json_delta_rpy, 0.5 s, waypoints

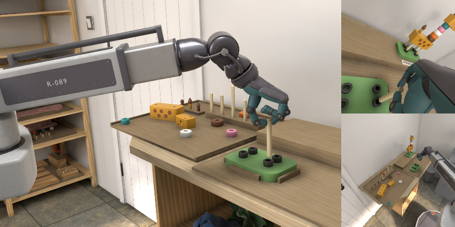R 671 -265 134, 0 0 -100, 94 -34 0, 0, tips 18 36 104, 19 59 104, 7 32 70, -8 29 64, -17 31 57. Base. Camera 102 -1016 447, 37 89 -27, 91 -40 -6

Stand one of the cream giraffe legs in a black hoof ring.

{"arm": {"position": {"x": -1.8, "y": 2.2, "z": -11.9}, "thumb": {"thumb_x": 0.1, "thumb_y": 2.9, "thumb_z": -2.4}, "index": {"index_x": 0.9, "index_y": -5.1, "index_z": -2.6}, "middle": {"middle_x": 0.0, "middle_y": -0.4, "middle_z": 0.7}, "ring": {"ring_x": -0.3, "ring_y": -0.2, "ring_z": -0.6}, "little": {"little_x": 0.5, "little_y": 0.0, "little_z": 0.7}}, "base": {"forward": -0.1, "left": -0.1, "turn_left": 0.0}}
